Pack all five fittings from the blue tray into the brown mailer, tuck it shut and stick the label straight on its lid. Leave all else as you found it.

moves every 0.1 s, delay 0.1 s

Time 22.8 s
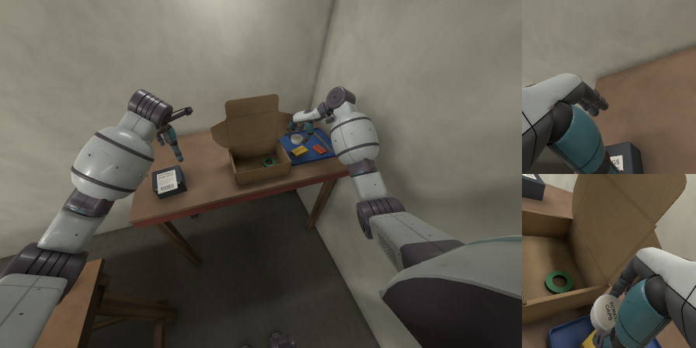C548 R538635428492600502414492550033t522522653i522594654m509555579e589627317 L408621391500600500567500425119t521514652i530370654m506370654e379613276

R439505481499499498500
R439507483499499498500e469510499
R439509483499499497500e467509499
R441516484500499497500e469510496
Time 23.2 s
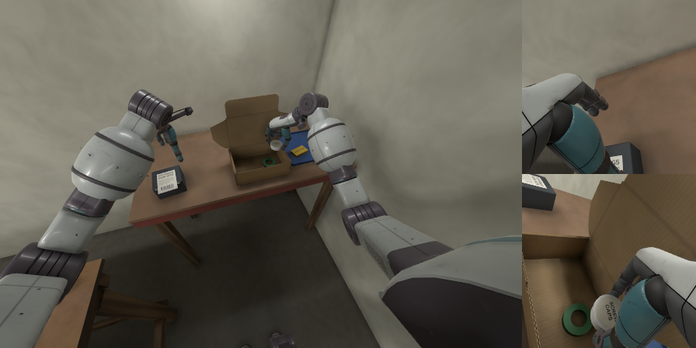C548 R512637420495600500413496549033t521522653i522594654m509555579e577632316 L408621391500600500567500425119t521514652i530370654m506370654e379613276

R445525485500499498500
R459538488500499498500
R477548493
R491545497
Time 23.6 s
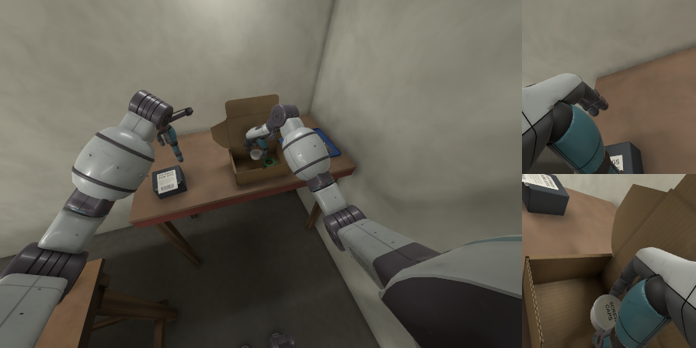C548 R489647413500600500412500548033t522522653i522594654m509555579e566637314 L408621391500600500567500425119t521514652i530370654m506370654e379613276

R499533499i501487498
R501517500t501507499i501494499
Rt500499500i501500500
Ri500501500
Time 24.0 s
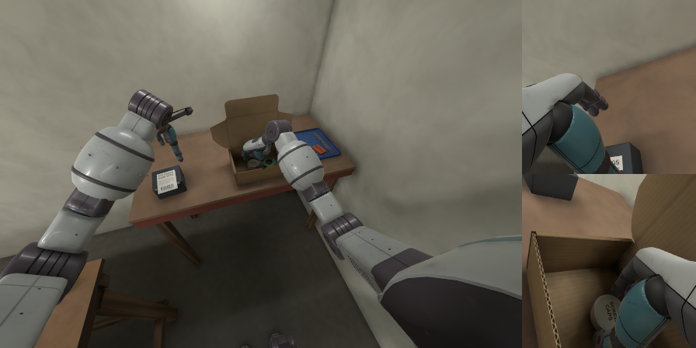C548 R486662412500600500412500548033t522521653i521594654m509555579e565640309 L408621391500600500567500425119t521514652i530370654m506370654e379613276

Rt500499500
Ri500501500
Rt500499500i500501500
Rt500495500i500505500m500500501
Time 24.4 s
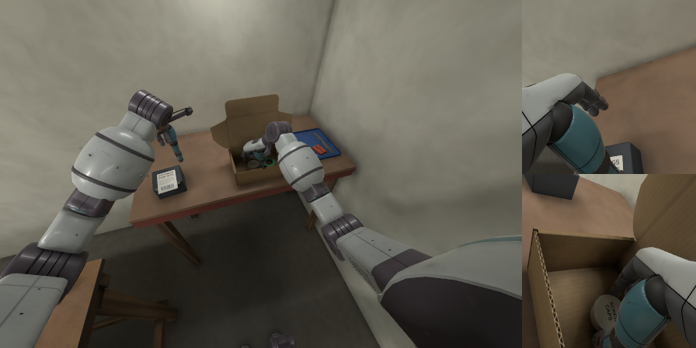C548 R487662412500600500412500548036t522520653i522596654m509555579e565641309 L408621391500600500567500425119t521514652i530370654m506370654e379613276

Rt500492500i500508500m500499507
Rt500494500i500506500m500498509
Rm500498509
Rm500500507
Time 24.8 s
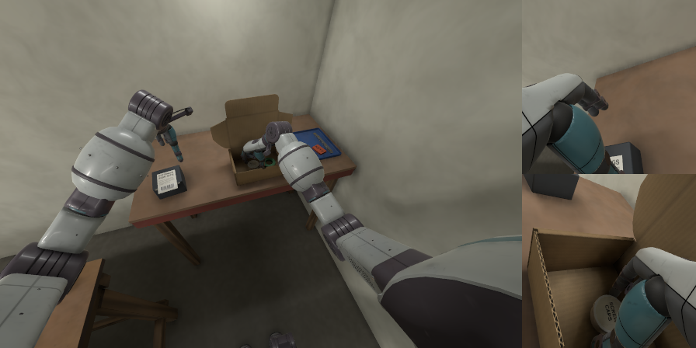C548 R487662412500600500412500548045t521513653i522603655m509554584e565641309 L408621391500600500567500425119t521514652i530370654m506370654e379613276

Rm500501505
hold
hold
R501474501m500500501
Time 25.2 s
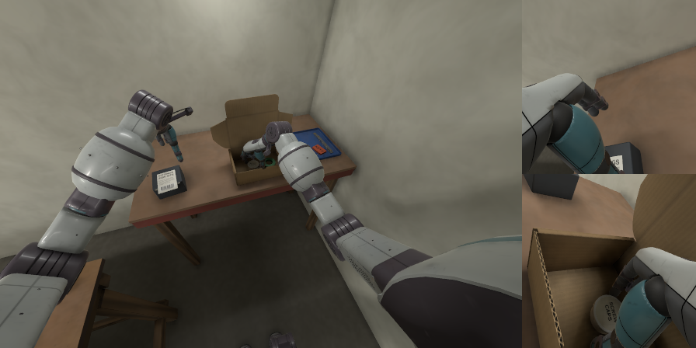C548 R487662412500600500412500548046t522512653i522603655m509554592e565641309 L408621391500600500567500425119t521514652i530370654m506370654e379613276

R505449502t500503500i500498500
R518442504501502500500t500505500i500496500e507486516
R533453505500504500500t500514499i501487499m500500497e514489511
R546466507500505500500t500502500i500498500m500500501e522491506
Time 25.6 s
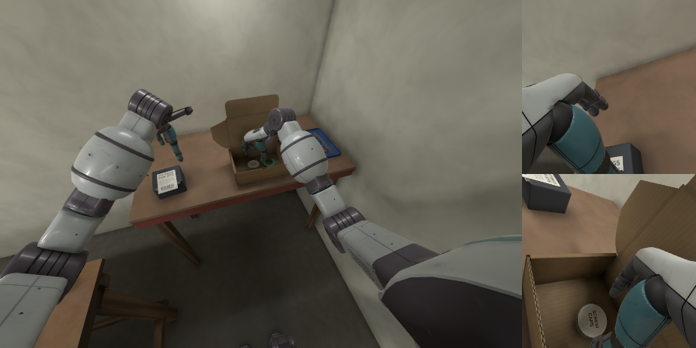C548 R490646413500600501413499549043t522514653i522601655m509554593e567637314 L408621391500600500567500425119t521514652i530370654m506370654e379612276

R555476510501506500500t500498500i500502500m500500501e528492502
R559487510501507499500e531495497
R561494511501507499500e532496494
R561498512501507500500e530495494
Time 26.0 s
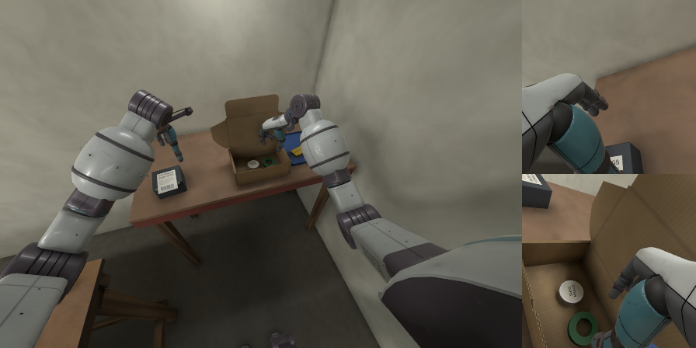C548 R512635417500600503417499556040t522517653i522599654m509554593e578634314 L408621391500600500567500425119t521514652i530370654m506370654e379613276

R560499513500507500500e528494494
R559502516499509499500e525493497
R556503522499511499500e519491501
R543510533497514499500
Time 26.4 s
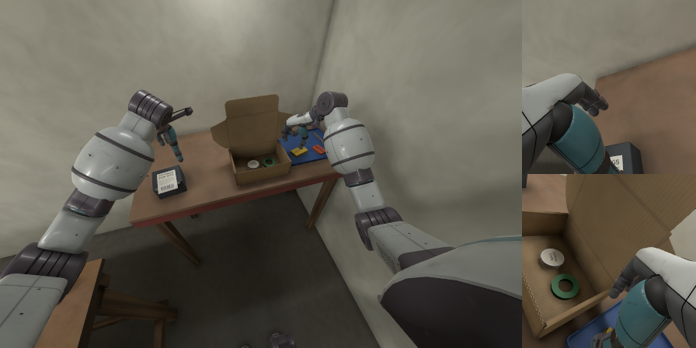C548 R538635423500600503424499565041t522516653i522600654m509554593e590631312 L408621391500600500567500425119t521514652i530370654m506370654e379613276

R527520541495517500500
R508538535498515500500
R496548521503510499500
R493535508
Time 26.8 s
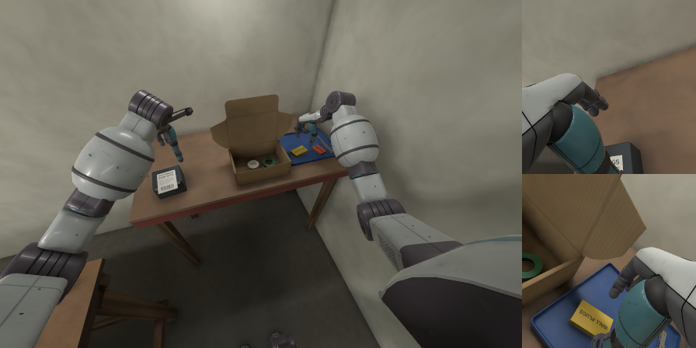C548 R551643438499600497440502580041t522516653i522600654m509554593e589628316 L408621391500600500567500425119t521514652i530370654m506370654e379613276

hold
hold
R499502499
hold
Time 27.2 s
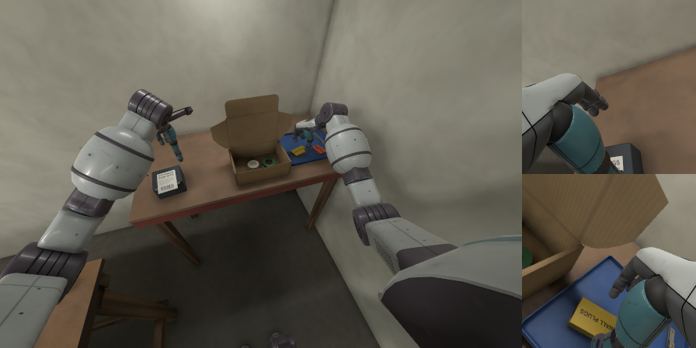C548 R550652440500600500443500582041t522516653i522600654m509554593e587630314 L408621391500600500567500425119t521514652i530370654m506370654e379613276

hold
R499500501
R499500501
hold
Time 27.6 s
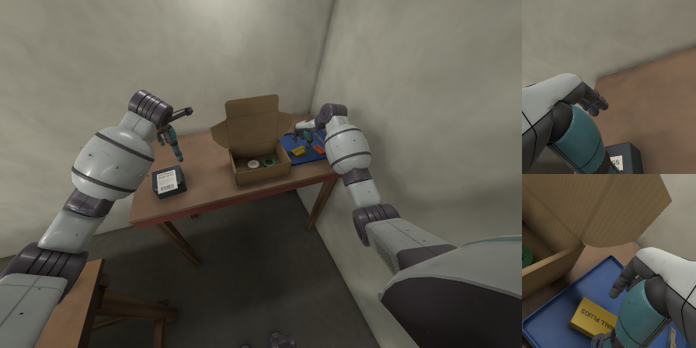C548 R549653440501600500443500582041t522516653i522600654m509554593e587631314 L408621391500600500567500425119t521514652i530370654m506370654e379613276

hold
hold
R499514499500500501500
R499527498t500502500i500498500
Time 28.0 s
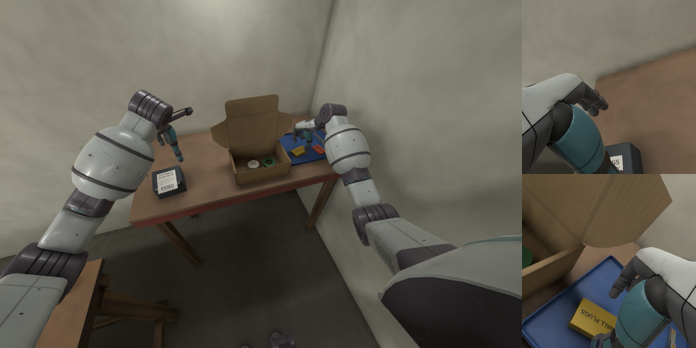C548 R549653440500600500443500582041t522516653i522600654m509554593e587631314 L408621391500600500567500425119t521514652i530370654m506370654e379613276

R499528498t500505500i500495500
R500518500
R500508500t500505500i500495500
R500503499t500504500i500496500
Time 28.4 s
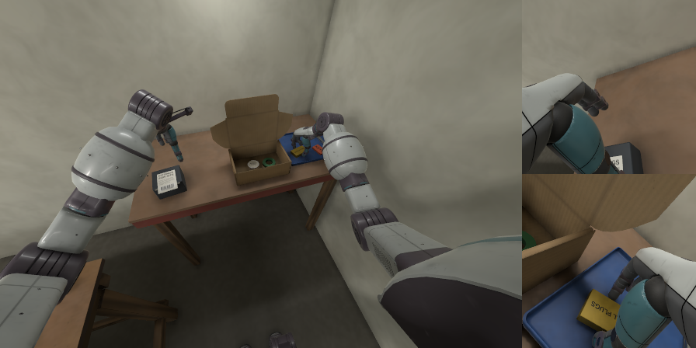C548 R549663440500600500443500582035t522520653i522596654m509554593e586633312 L408621391500600500567500425119t521514652i530370654m506370654e379613276

R500501499i500496500
Rt500503500i500496500
Rt500503500i500496500
Rt500504500i500496500
Rt500499500i500499500
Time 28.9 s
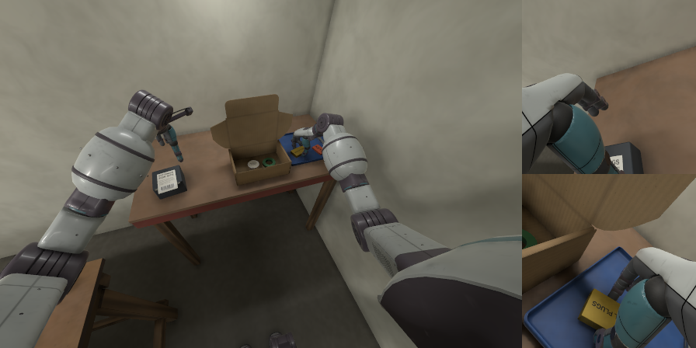C548 R549663440500600500443499582029t521524653i522592655m509554593e586633311 L408621391500600500567500425119t521514652i530370654m506370654e379613276

R500500500t500505499i500495499m500500498
R500494500t501510498i502489498m500499496
R500486500t501514498i502486498
R500476501m500500496
R500473500t501513498m500500496
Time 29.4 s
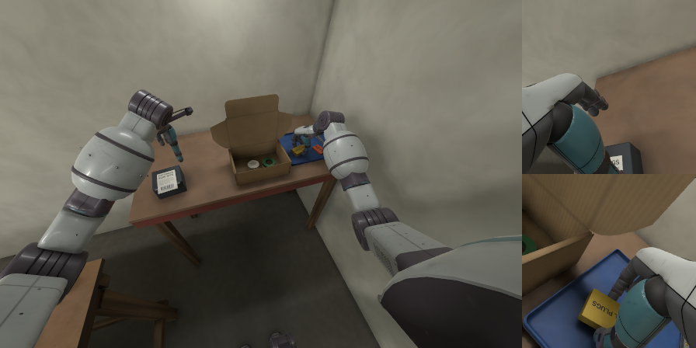C548 R549659439500600500443499582026t522525653i522590654m509553589e587633312 L408621391500600500567500425119t521514652i530370654m506370654e379613276

R500483500t501513498i502487498m500500496
R500494500m500500496
Rm500500496
hold
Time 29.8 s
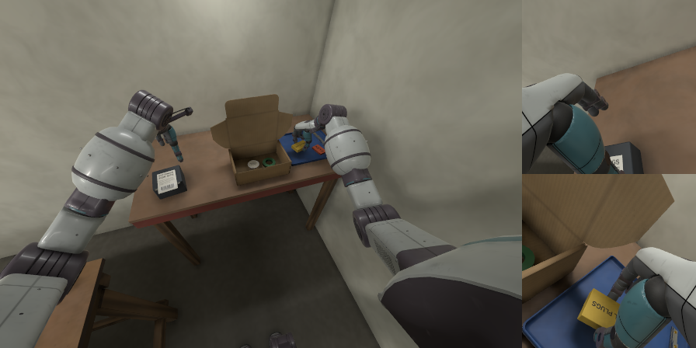C548 R549653440500600500443500582026t522525653i523590655m509554584e587631314 L408621391500600500567500425119t521514652i530370654m506370654e379613276

Ri501487498m500500496
hold
R500500499
R501500499m500502498
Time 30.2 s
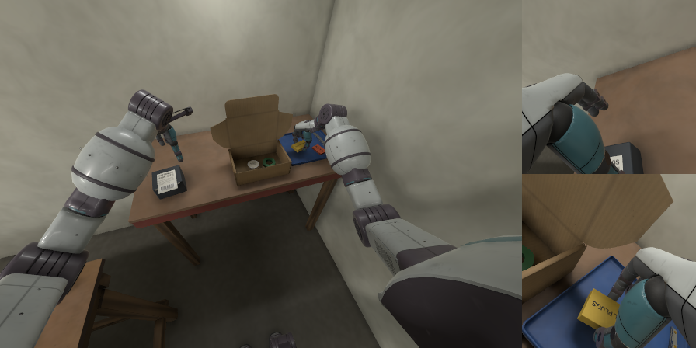C548 R549653440500600500443500582026t522525653i522590655m509554580e587631314 L408621391500600500567500425119t521514652i530370654m506370654e379613276

hold
hold
hold
R505477490499498498500e506497500
R507456479498495498500e513493501
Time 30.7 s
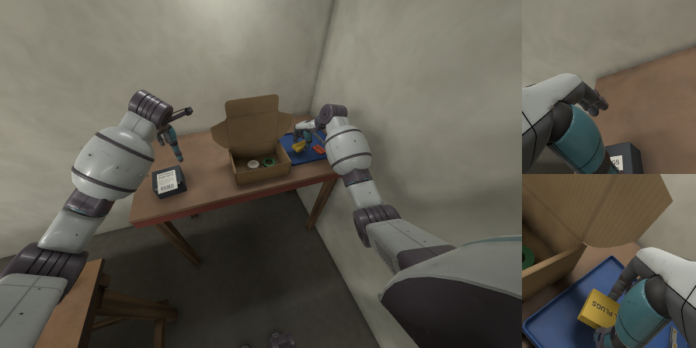C548 R549653439500600500443500582027t522525653i522590655m509556579e588631313 L408621391500600500567500425119t521514652i530370654m506370654e379613276

R493458473495491504500e506493504
R471476471491489511500
R453487476493493509500
R442490482498499503500
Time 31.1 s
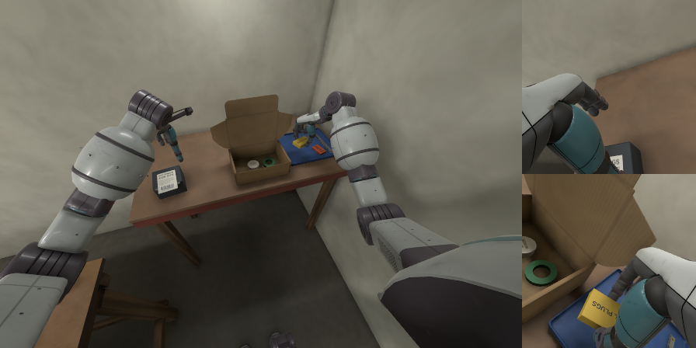C548 R545638429494600494434501575027t522525653i522590655m509556579e589630315 L408621391500600500567500425119t521514652i530370654m506370654e379613277

R437493484502503498500
R438497484504506496500
R445513486505506495500e471517490
R455533490504505496500
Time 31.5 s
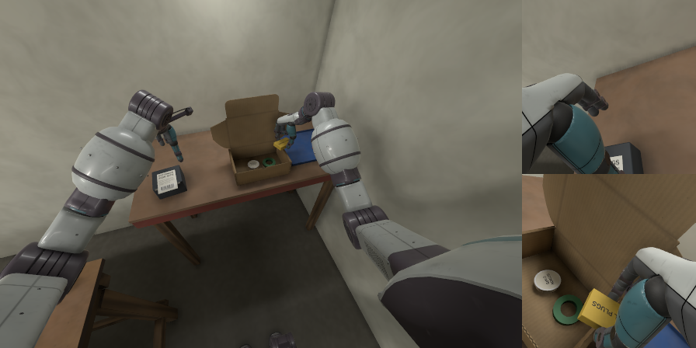C548 R520635421495600496437500577027t522525653i522590655m509556579e579634313 L408621391500600500567500425119t521514652i530370654m506370654e379613276

R473549494502503497500
R489552498
R498542499
R501527499t501510498i501490498
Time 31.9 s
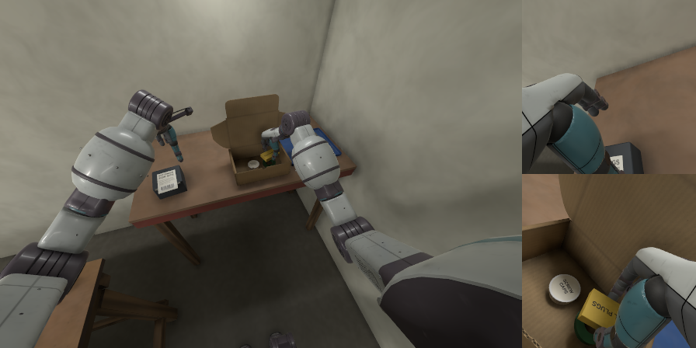C548 R507655418500600499441501581027t522525653i522590655m509556579e572643304 L408621391500600500567500425119t521514652i530370654m506370654e379613276

R501512500t500503500i500497500
R500504500501500500500t500499500i500501500
hold
Ri500501500
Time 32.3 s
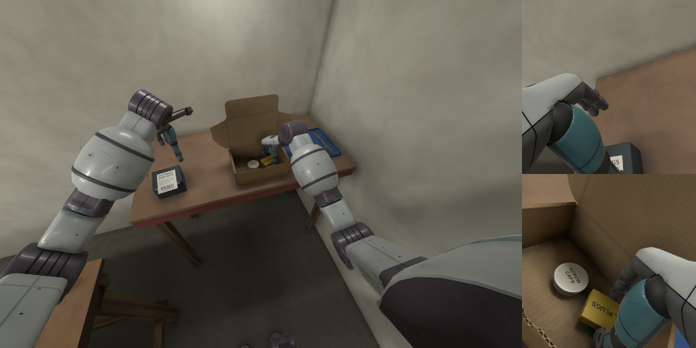C548 R507659419500600500441500580029t521524653i522591655m509556579e572643303 L408621391500600500567500425119t521514652i530370654m506370654e379613276

Rt500499500
Rt500497500i499503500
Rt500493500i499507500m500499504
Rt500493500i500508500m500500507
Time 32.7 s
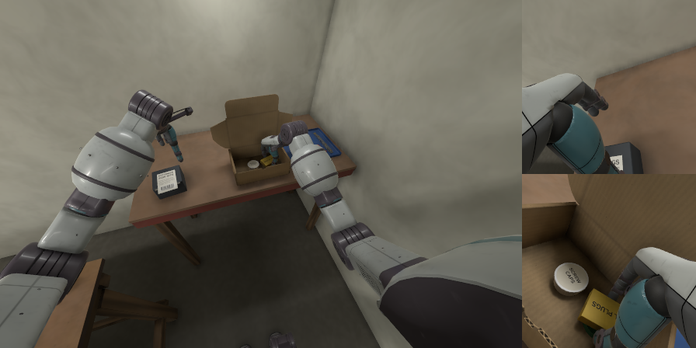C548 R507660418500600500441500580032t521522653i521593655m509556579e572644303 L408621391500600500567500425119t521514652i530370654m506370654e379613276

Rt500496500i500505500m500500507
Rm500500508
Rm500500507
Rm500499506
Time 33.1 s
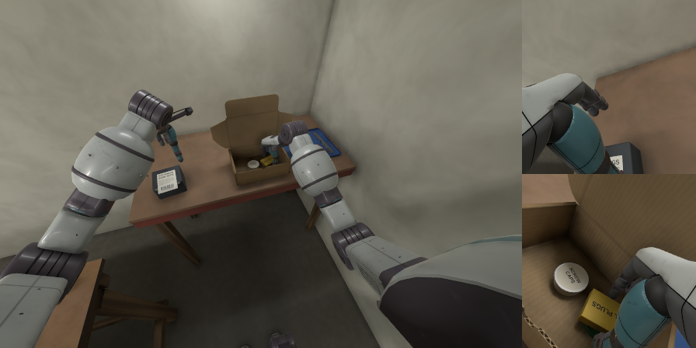C548 R507660418500600500441500580040t521516653i521599655m509555588e572644303 L408621391500600500567500425119t521514652i530370654m506370654e379613276

hold
hold
R502473500m500500501
R508448502t500498500i500502500
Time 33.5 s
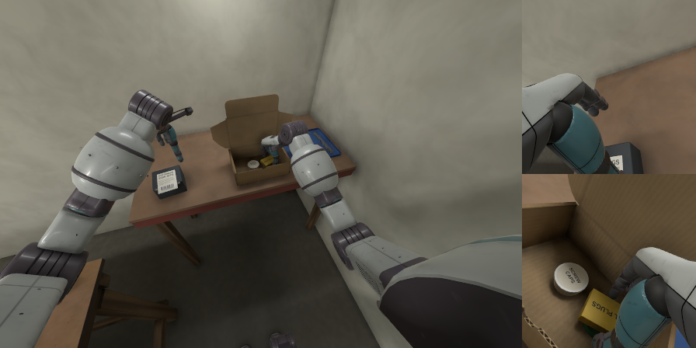C548 R507659418500600500441500580040t521517653i521599655m509554592e572643303 L408621391500600500567500425119t521514652i530370654m506370654e379613276

R524443506500499500500t500495500i500505500
R541459507t500491500i500508500
R556477509500499499500t500491500i500509500e527488506
R562492511500498499500
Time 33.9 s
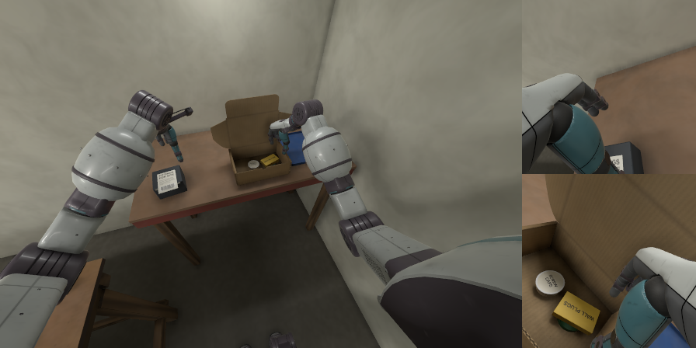C548 R520638421500600500440500580049t521511653i521605655m509554593e578637310 L408622391500600500567500425119t521514652i530370654m506370654e379613276

R564501513
R563503516
R561502522498502502500
R558502528497504503500
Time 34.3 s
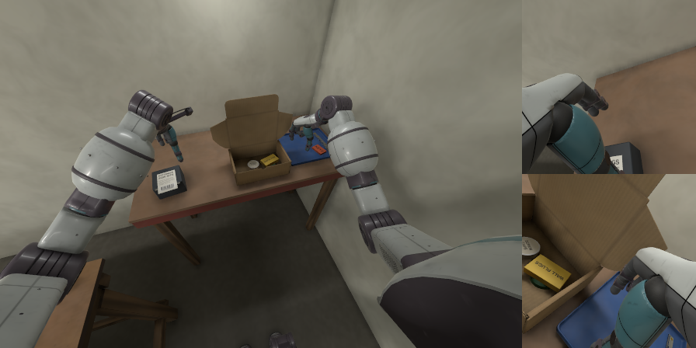C548 R547639427500600500439500579056t521506653i521610655m509554593e591633310 L408621391500600500567500425119t521514652i530370654m506370654e379613276

R555508532499505502500e510483513
R551518533500505500500e506487511
R546530527502505498500
R539537520503504497500
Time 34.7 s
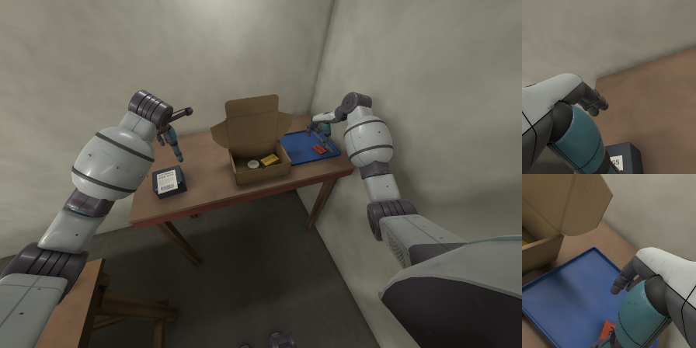C548 R572646442497600498445500583056t521506653i521610655m509554593e597624315 L408621391500600500567500425119t521514652i530370654m506370654e379613276

R523526510
R508509503
hold
hold
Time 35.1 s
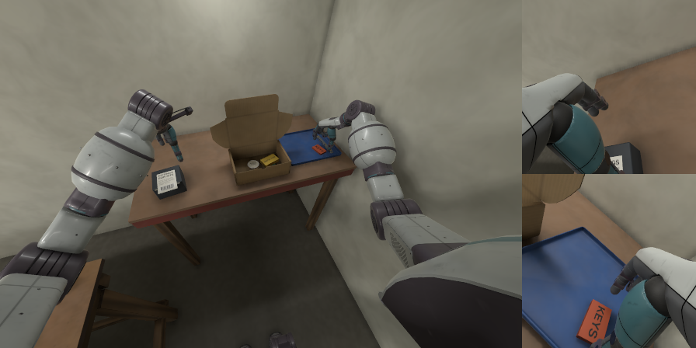C548 R578652444499600500446500584056t521506653i521610655m509554593e598624315 L408621391500600500567500425119t521514652i530370654m506370654e379613276

hold
hold
R500501501
hold
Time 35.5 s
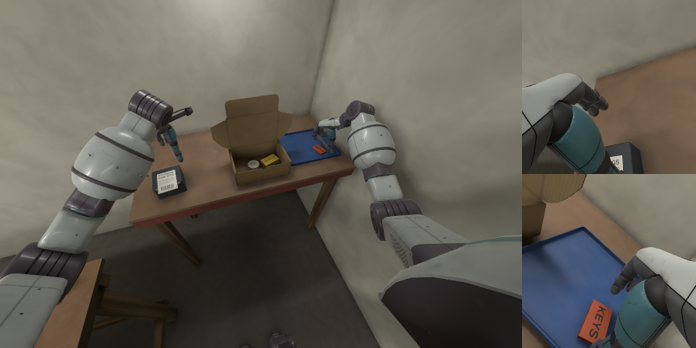C548 R578653444499600500446500584056t521506653i521610655m509554593e598624315 L408621391500600500567500425119t521514652i530370654m506370654e379613276

hold
hold
R500513500500500499500
R500525499t500503500
R500527499t500507500i500497500
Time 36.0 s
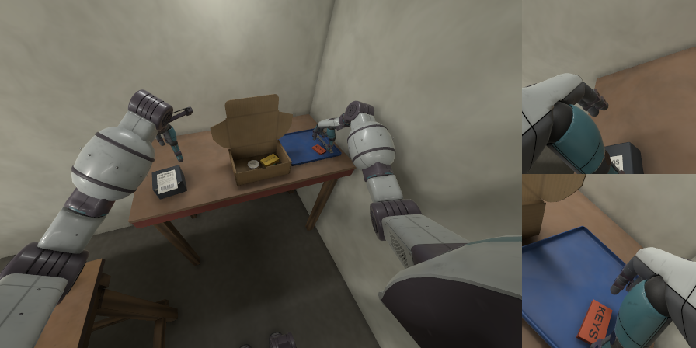C548 R578654445500600500446500584056t521506653i521610655m509554593e598625315 L408621391500600500567500425119t521514652i530370654m506370654e379613276

R500517500
R500508500t500505500i500497500
Rt500504500i500497500
Rt500504500i500497500
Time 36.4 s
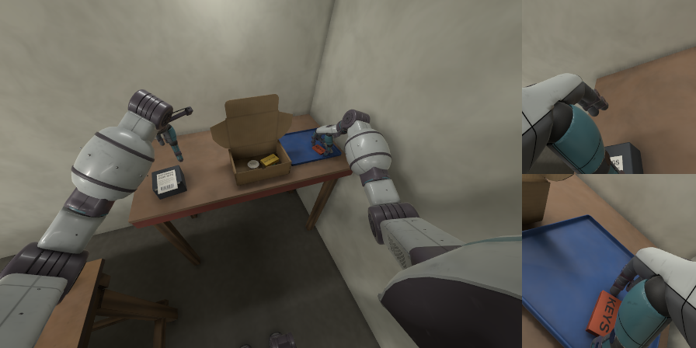C548 R578663444500600500446500584048t521513653i521607655m509554593e597627313 L408621391500600500567500425119t521514652i530370654m506370654e379613276

Rt500504500i500497500
Rt500504500i500496500
hold
Rt500502500
R500499500t501507500i501493500m500500497
R500493500t501513499i501487499m500499496
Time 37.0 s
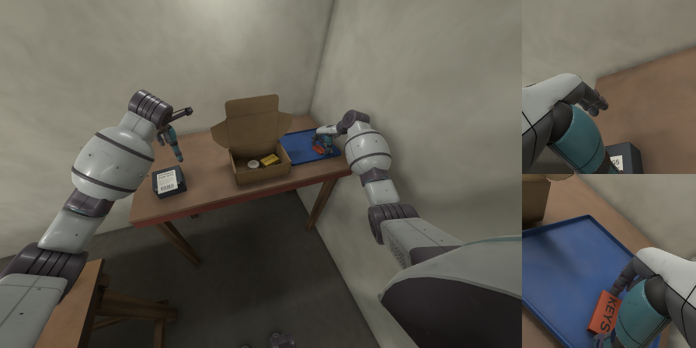C548 R578663444500600500446500584043t521516653i521604655m509554593e597627313 L408621391500600500567500425119t521514652i530370654m506370654e379613276

R500485500
R500476500t500515498i501486499m500500496
R499474500i501486499m500500496
R500482500i502486499m500500496
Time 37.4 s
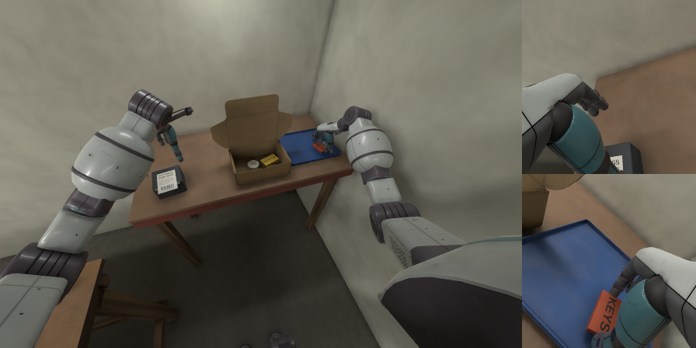C548 R578657444500600500446500584040t522518653i521602655m509554589e598626314 L408621391500600500567500425119t521514652i530370654m506370654e379613276

Rm500500496
hold
R500500501m500500496
R497496499
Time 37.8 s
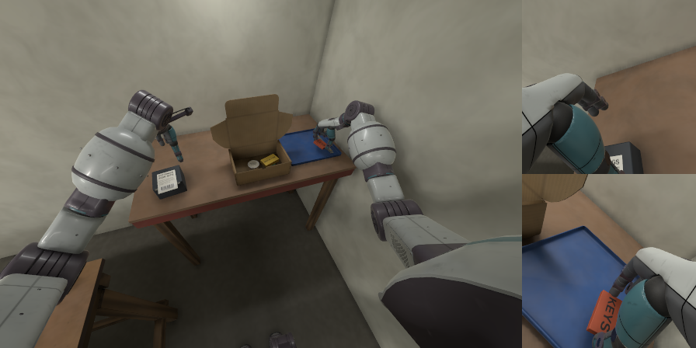C548 R578653444500600500446500584040t521518653i522602655m509554583e599624315 L408621391500600500567500425119t521514652i530370654m506370654e379613276

R484481490501500499500t501515498m500500497
R469465479501499498500
R457463470500497498500m500501498e495509493
R451472466498495499500e490510494
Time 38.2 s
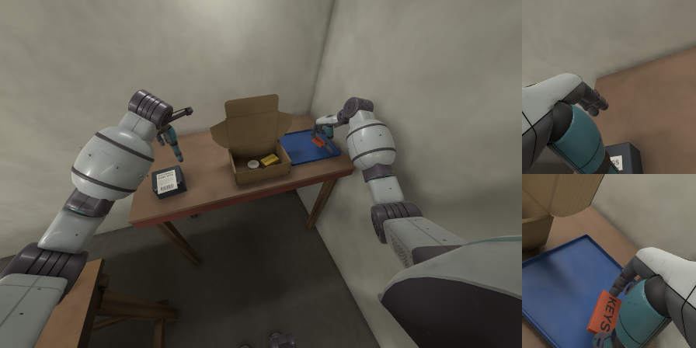C548 R572645440502600501446500584040t521518653i522602655m509554580e599626312 L408621391500600500567500425119t521514652i530370654m506370654e379613276

R445484469497496500500e484512496
R440491476498497500500
R436497480498497501500
R434499483
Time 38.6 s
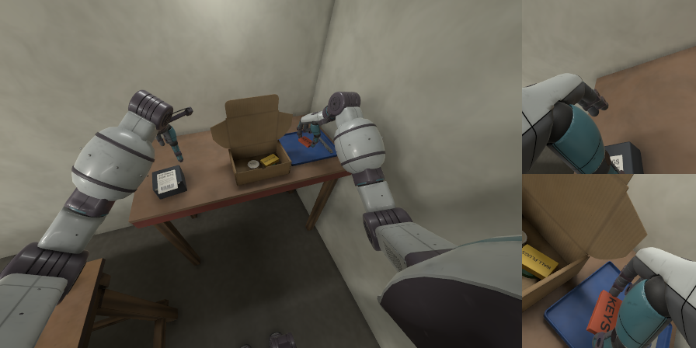C548 R549636427503600500442502581040t521518653i522602655m509555579e593631311 L408621391500600500567500425119t521514652i530370654m506370654e379613276

R435500484
R435501485500500501500
R435503486e463511500
R435506487500500502500
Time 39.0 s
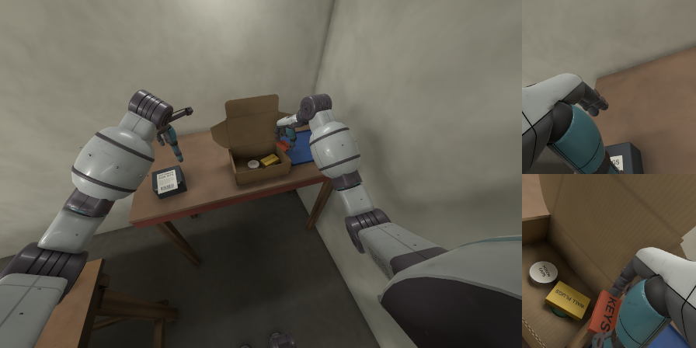C548 R521636420502600499441502580040t521518653i522602655m509555579e580635311 L408621391500600500567500425119t521514652i530370654m506370654e379613276

R436511487
R441518488501499501500
R455533490t502514499i501486499m500501500
R472545493
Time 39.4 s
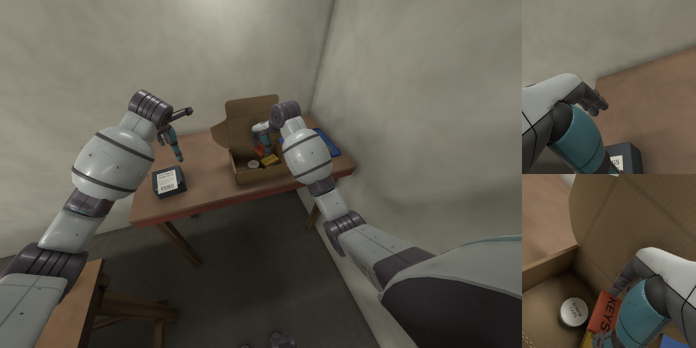C548 R494640414501600499440501580040t521518653i522602655m509555579e565639310 L408621391500600500567500425119t521514652i530370654m506370654e379613276

R488541497
R498528500t501511499i501489500
R501514500t500504500i500496500
Rt499500500i500501500
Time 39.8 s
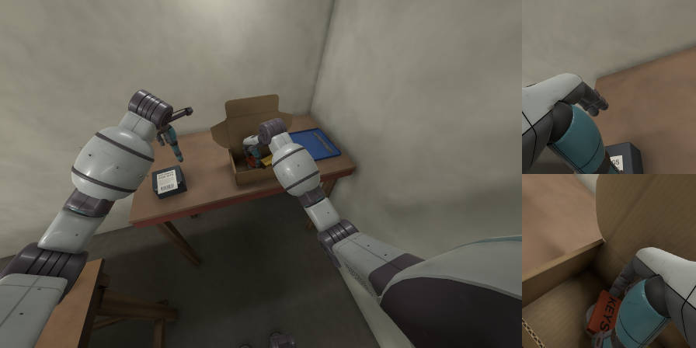C548 R486657413501600500440501580041t522518653i521603655m509556579e562644304 L408621391500600500567500425119t521514652i530370654m506370654e379613276

Rt499499500
Rt500499500
Rt500499500i501500500
Rt500497500i500502500
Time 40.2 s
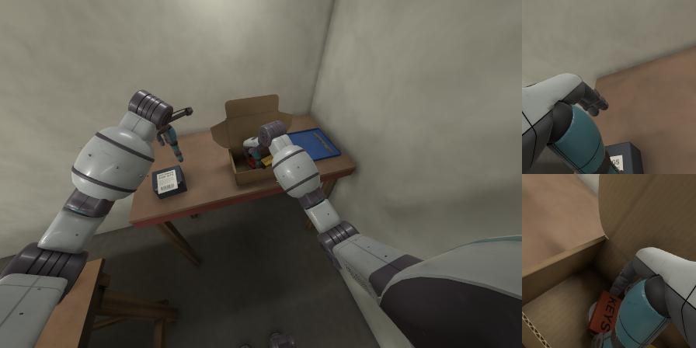C548 R486657413500600500440500580044t521516653i521604655m509556579e562644304 L408621391500600500567500425119t521514652i530370654m506370654e379613276

Rt500491500i500507500m500499504
Rt501490500i500508500m500500507
Rt501493500i500505500m500500507
Rt500497500i500499500m500500508
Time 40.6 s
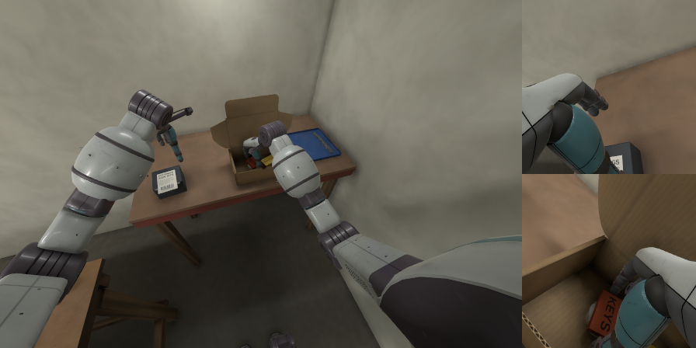C548 R486657412500600500440500580055t521508654i522611655m509555584e562644304 L408621391500600500567500425119t521514652i530370654m506370654e379613276

Rm500499506
Rm500499506
hold
Rt500501500
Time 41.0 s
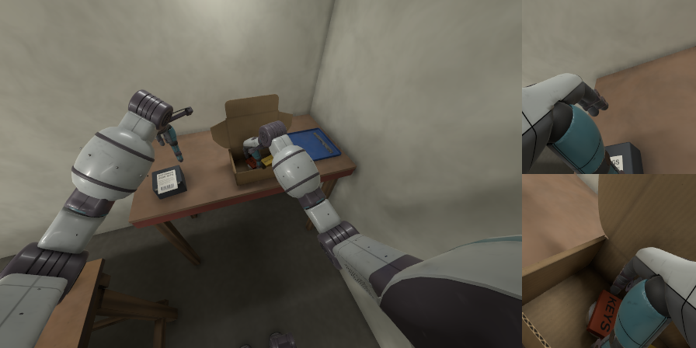C548 R486657412500600500440500580056t521506654i522610655m509554592e562644304 L408621391500600500567500425119t521514652i530370654m506370654e379613276

R501496500500501500500
R507474502500504500500
R516451504500508499500
R534451509500516498500
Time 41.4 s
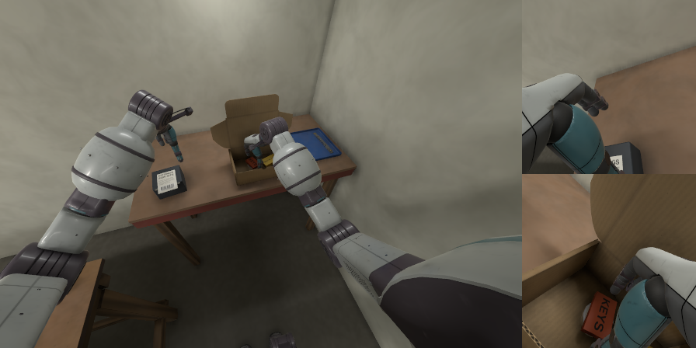C548 R488650413500600500443500582055t521507653i522609655m509554593e562644305 L408621391500600500567500425119t521514652i530370654m506370654e379613276

R551467512500523498500e508495506
R562481515500528498500
R565488516499530497500
R566494517499531497500
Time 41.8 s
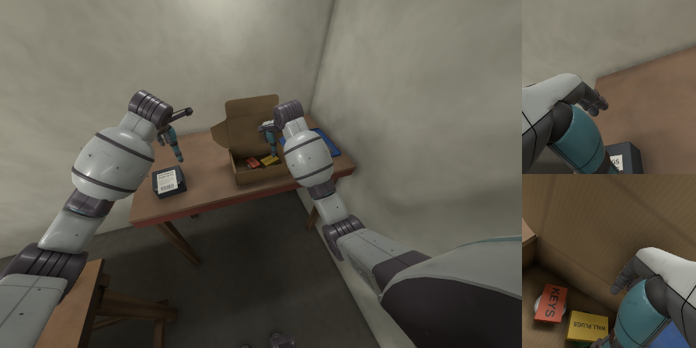C548 R510637418502600499475501597055t521507653i522609655m509554593e565641308 L408621391500600500567500425119t521514652i530370654m506370654e379613276

R561497517500529497500
R539499510500518497500
R515499504500507498500
hold
